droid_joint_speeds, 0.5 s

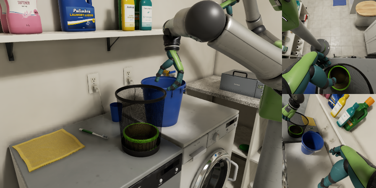R joints 119 57 -57 109 107 -105 35, 379 -230 538, 0 0 -100, 89 45 0, 96, tips 15 -12 123, 21 106 124, 4 106 125, -13 107 122, -28 104 102. L joints 129 44 -118 106 117 -100 -105, 457 272 315, 42 39 -82, 84 16 51, 44, tips 15 -17 125, 21 -76 125, 4 -76 125, -12 -77 122, -28 -79 109. Camera 102 969 544, 52 -78 -33, -83 -56 0

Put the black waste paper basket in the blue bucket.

[0.00, 0.00, 0.00, 0.00, 0.00, 0.00, 0.00, 0.00, 0.000, 0.000, 0.000, 0.000, 0.000, 0.000, 0.000, 0.000, 0.000, 0.000, 0.000, 0.000, 0.000, 0.000, 0.000, -0.02, 0.01, -0.01, 0.06, -0.04, 0.04, 0.02, 0.54, 0.000, 0.000, 0.000, 0.000, 0.000, 0.000, 0.000, 0.000, 0.000, 0.000, 0.000, 0.000, 0.000, 0.000, 0.000]
